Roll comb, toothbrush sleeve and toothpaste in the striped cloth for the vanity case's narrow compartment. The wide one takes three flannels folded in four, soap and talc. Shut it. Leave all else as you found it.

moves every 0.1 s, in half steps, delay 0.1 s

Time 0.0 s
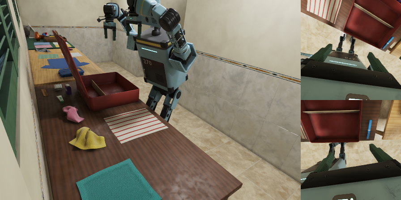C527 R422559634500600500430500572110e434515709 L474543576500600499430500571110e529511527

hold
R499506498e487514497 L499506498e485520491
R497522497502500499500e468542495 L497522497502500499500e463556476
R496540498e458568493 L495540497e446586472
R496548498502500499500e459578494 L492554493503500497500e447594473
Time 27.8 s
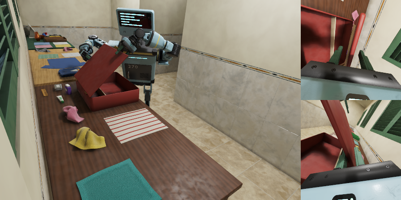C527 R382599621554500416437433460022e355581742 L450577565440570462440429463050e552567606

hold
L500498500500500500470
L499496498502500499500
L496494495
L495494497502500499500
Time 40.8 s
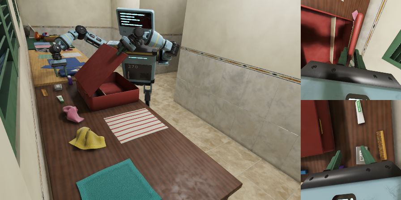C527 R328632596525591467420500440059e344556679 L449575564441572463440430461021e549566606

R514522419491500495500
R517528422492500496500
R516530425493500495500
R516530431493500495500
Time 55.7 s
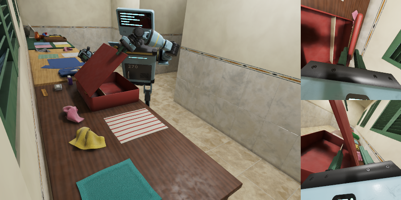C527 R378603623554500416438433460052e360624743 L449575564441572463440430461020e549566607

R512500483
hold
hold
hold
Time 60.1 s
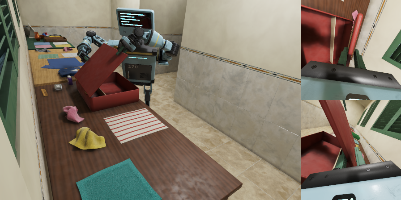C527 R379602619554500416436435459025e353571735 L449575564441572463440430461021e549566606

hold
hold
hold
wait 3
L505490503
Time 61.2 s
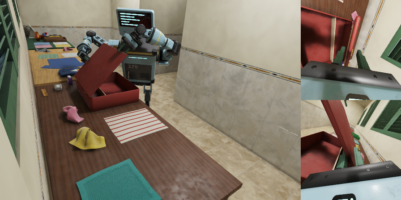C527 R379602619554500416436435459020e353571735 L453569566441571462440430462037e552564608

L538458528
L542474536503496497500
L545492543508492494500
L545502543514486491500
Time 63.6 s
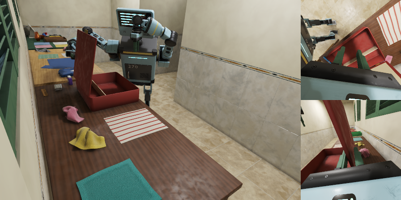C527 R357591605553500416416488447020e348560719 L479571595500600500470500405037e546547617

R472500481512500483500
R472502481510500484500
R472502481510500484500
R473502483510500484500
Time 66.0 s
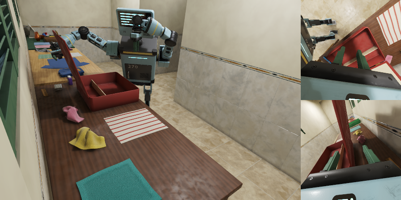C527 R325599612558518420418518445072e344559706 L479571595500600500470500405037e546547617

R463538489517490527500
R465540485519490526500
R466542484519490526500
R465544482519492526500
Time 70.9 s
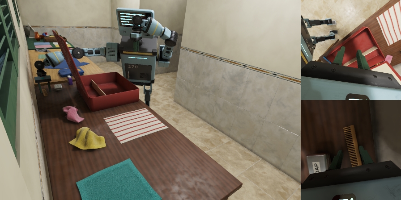C527 R299661579520593469418498443051e347593642 L479571595500600500470500405037e546547617

hold
R500500500500500500497
hold
R500500500500500500497
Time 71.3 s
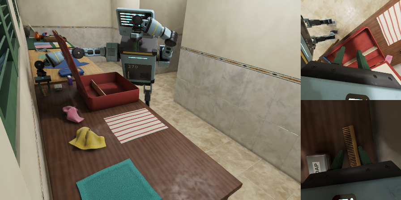C527 R299661579520593469418498443045e347593642 L479571595500600500470500405037e546547617

hold
R500500500500500500497
hold
R500500500500500500497
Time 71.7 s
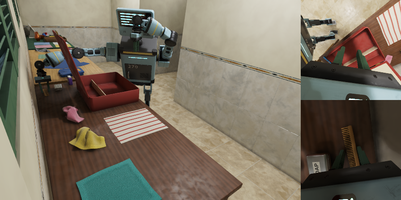C527 R299661579520593469418498443039e347593642 L479571595500600500470500405037e546547617

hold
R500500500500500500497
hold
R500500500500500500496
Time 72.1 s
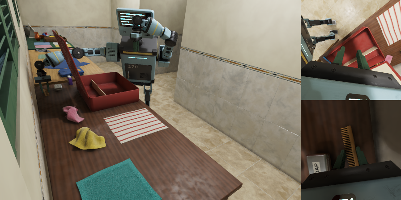C527 R299661579520593469418498443032e347593642 L479571595500600500470500405037e546547617

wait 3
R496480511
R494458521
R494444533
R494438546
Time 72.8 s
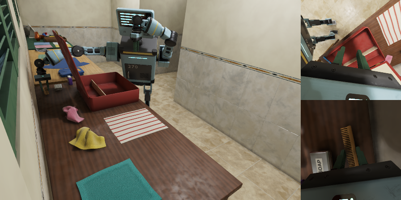C527 R298657581520593468418498443032e346588644 L479571595500600500470500405037e546547617

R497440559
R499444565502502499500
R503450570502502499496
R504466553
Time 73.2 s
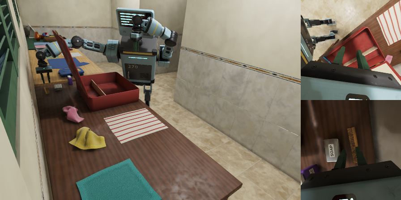C527 R297644594520593468418498443029e344571657 L479571595500600500470500405037e546547617

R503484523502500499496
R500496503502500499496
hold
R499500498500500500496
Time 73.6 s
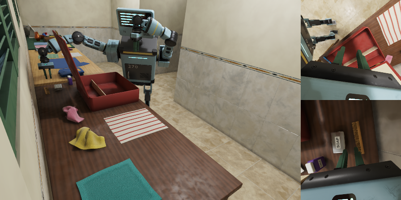C527 R298640601520593469417499444021e343565664 L479571595500600500470500405037e546547617

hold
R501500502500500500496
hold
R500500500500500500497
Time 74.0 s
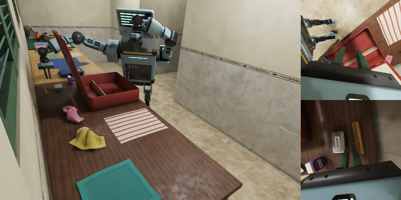C527 R298640601520593469417499444013e343565664 L479571595500600500470500405037e546547617

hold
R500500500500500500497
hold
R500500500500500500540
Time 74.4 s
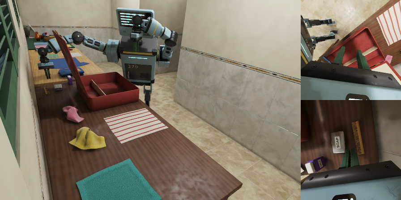C527 R298640601520593469417499444004e343565664 L479571595500600500470500405037e546547617

R496502495504500502540
R494508489509500505540
R492518483513500510536
R488526479519500513500
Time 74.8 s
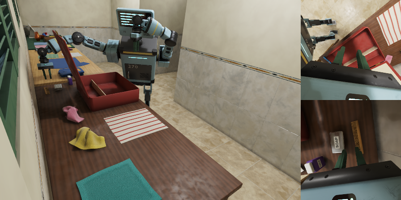C527 R297641600519594472417500444034e344566661 L479571595500600500470500405037e546547617

R485534476523500515500
R487540477523500515500
R489544480519500513500
R493548485516502510500
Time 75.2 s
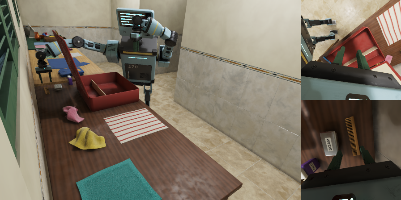C527 R294648595509599487417500444055e348573648 L479571595500600500470500405037e546547617

R495550491512502508500
R498548494508500507500
R499540496504500505500
R499530498503500503500
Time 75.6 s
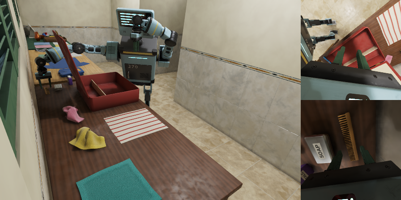C527 R293658592502600497417500444055e350583640 L479571595500600500470500405037e546547617

R500518500
hold
hold
hold
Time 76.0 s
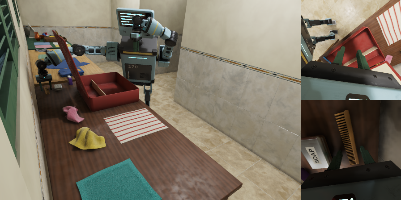C527 R293662592501600498417500444055e350586639 L479571595500600500470500405037e546547617

R499502498500500500493
hold
R500502500500500500493
R500502500500500500493
R500502500500500500493
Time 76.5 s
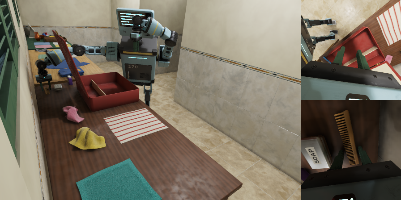C527 R293662592501600498417500444044e350586639 L479571595500600500470500405037e546547617

R500502500500500500493
R500502500500500500493
R500502500500500500493
hold
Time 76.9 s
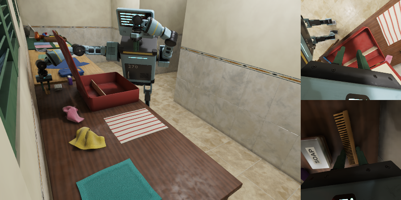C527 R293662592501600499417500444033e350586639 L479571595500600500470500405037e546547617

hold
R500502500500500500493
R500502500500500500504
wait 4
R498492504
R496482508
R493472513
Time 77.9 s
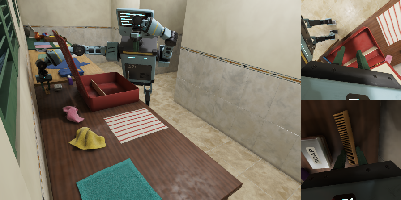C527 R293662592501600499417500444032e350585639 L479571595500600500470500405037e546547617

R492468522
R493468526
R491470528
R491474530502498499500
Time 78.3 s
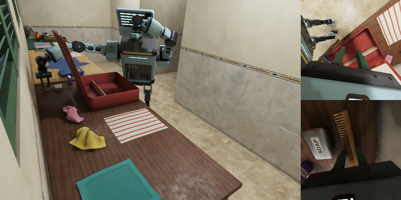C527 R291656597500600498417499445032e349578643 L479571595500600500470500405037e546547617

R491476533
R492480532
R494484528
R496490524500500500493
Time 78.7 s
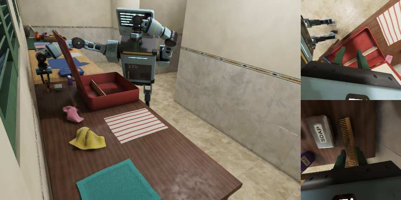C527 R290650604501600499417500444026e348572648 L479571595500600500470500405037e546547617

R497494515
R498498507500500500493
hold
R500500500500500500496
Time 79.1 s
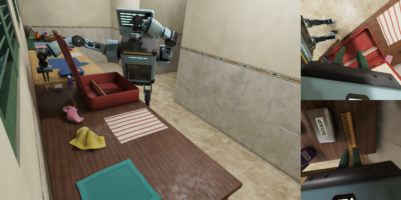C527 R289649607501600499417500444012e348569650 L479571595500600500470500405037e546547617

hold
R500502500500500500540
R498508501500502500540
R494516502501502502540
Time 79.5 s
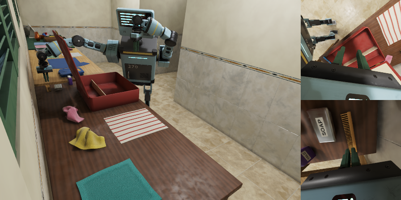C527 R289649607501600499417500444007e347569650 L479571595500600500470500405037e546547617

R493524503501502502527
R493530503501502502500
R494532502501502502500
R496532501
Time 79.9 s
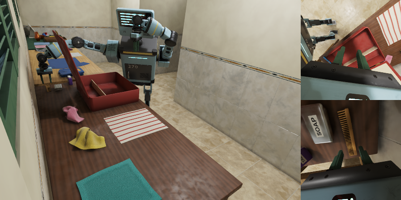C527 R288654608500600499416500445048e347573650 L479571595500600500470500405037e546547617

R498530501
R498526501
R500522500
R500516500
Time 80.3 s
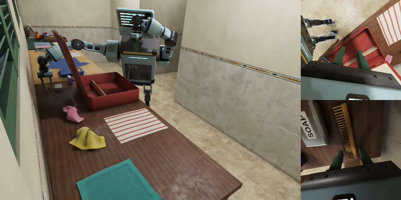C527 R287660608500600500416500446048e346577649 L479571595500600500470500405037e546547617

R500508500
hold
hold
R500500500500500500497
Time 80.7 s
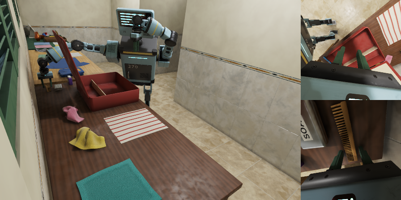C527 R287662608500600500416500446048e346578648 L479571595500600500470500405037e546547617

hold
R500500500500500500497
hold
R500500500500500500497
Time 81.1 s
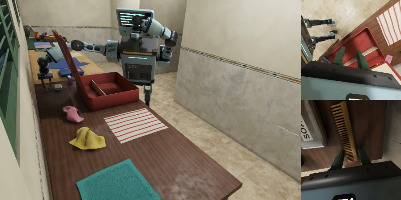C527 R287663608500600500416500446043e346578648 L479571595500600500470500405037e546547617

hold
R500500500500500500497
hold
R500500500500500500497
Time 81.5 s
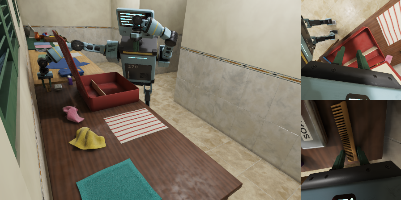C527 R287663608500600500416500446037e346578648 L479571595500600500470500405037e546547617

hold
R500500500500500500497
hold
R500500500500500500497
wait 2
R495500509
R488500520
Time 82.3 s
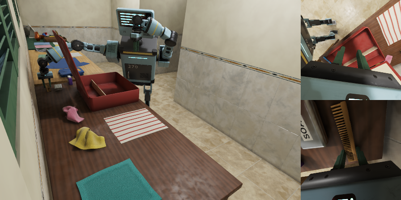C527 R287663608500600500416500446032e346578648 L479571595500600500470500405037e546547617

R480500529
R478500533
R478500536
R476500535
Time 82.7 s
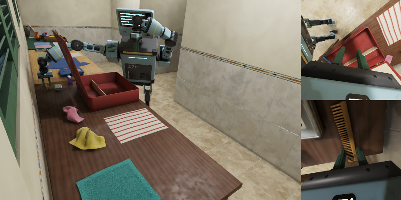C527 R283663614500600500416500446032e344578652 L479571595500600500470500405037e546547617

R478500533
R480500529
R483500524
R488500517
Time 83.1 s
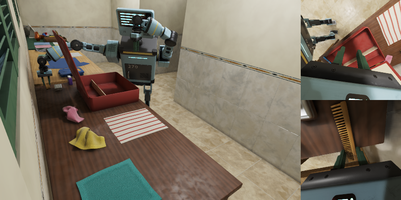C527 R279663621500600500416500446032e342580656 L479571595500600500470500405037e546547617

R495500509
hold
hold
R500500500500500500509
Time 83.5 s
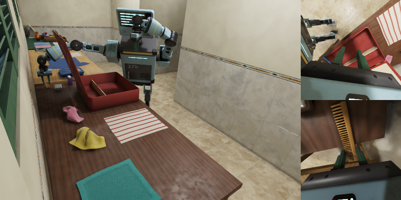C527 R277663624500600500416500446032e341580657 L479571595500600500470500405037e546547617

hold
hold
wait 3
R500506500
R500512500
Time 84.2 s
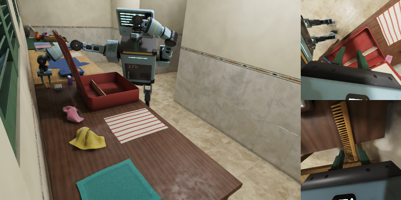C527 R277663624500600500416500446041e341580657 L479571595500600500470500405037e546547617

R500514500
R500512500
R500508500
hold
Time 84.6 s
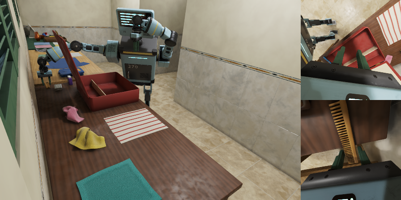C527 R277665624500600500416500446041e341582657 L479571595500600500470500405037e546547617

hold
hold
R500500500500500500496
hold
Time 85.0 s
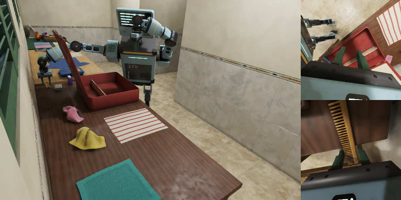C527 R277666624500600500416500446040e341582657 L479571595500600500470500405037e546547617

R500500500500500500496
hold
R500500500500500500496
hold
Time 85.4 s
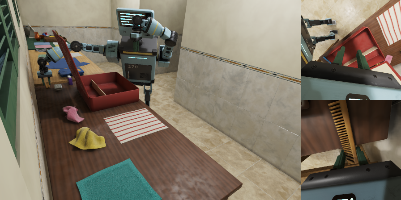C527 R277666624500600500416500446033e341582657 L479571595500600500470500405037e546547617

R500500500500500500496
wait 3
R500484500
R501468502
R507454502
R511448504
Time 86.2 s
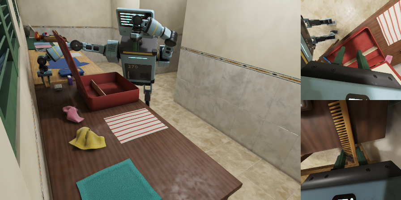C527 R277662624500600499416499446032e341579658 L479571595500600500470500405037e546547617

R519444505502498499500
R525446508
R529454510500498500500
R529464510500498500500
